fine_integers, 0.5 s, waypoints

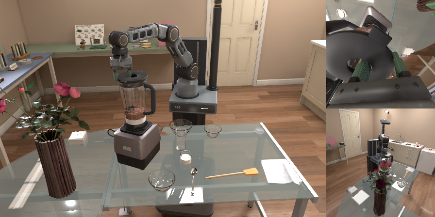R 497 -279 499, 0 -1 -100, 51 -86 1, 54. Base. Camera 1635 140 927, -88 -17 -45, -18 98 -3
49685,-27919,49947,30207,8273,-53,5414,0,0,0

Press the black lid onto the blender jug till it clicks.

49595,-27944,50039,30346,8325,-94,4428,10,0,-5
